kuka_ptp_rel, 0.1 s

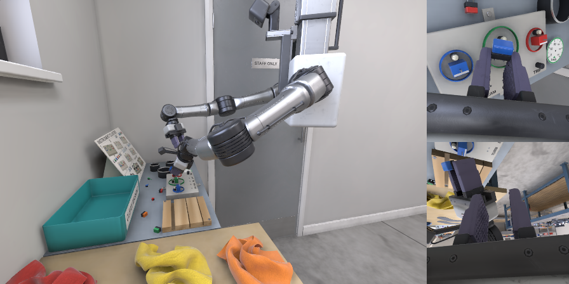R joints 75 -10 -73 31 94 -97 -108, 586 96 1069, -42 26 -87, -52 -86 0, 29. L joints 57 45 -83 100 39 -44 79, 578 179 964, 56 -31 -76, 4 -91 40, 19. Torso joints 472. Base. Camera 219 973 1292, 21 -95 -22, -98 -22 -1

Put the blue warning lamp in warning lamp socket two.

R: PTP_REL {A1 -0.18, A2 -0.23, A3 -0.04, A4 -0.16, A5 -0.11, A6 0.20, A7 -0.30}
L: PTP_REL {A1 -0.69, A2 -0.12, A3 -0.35, A4 2.09, A5 -7.35, A6 1.08, A7 -2.85}
L: GRIP(0.0)
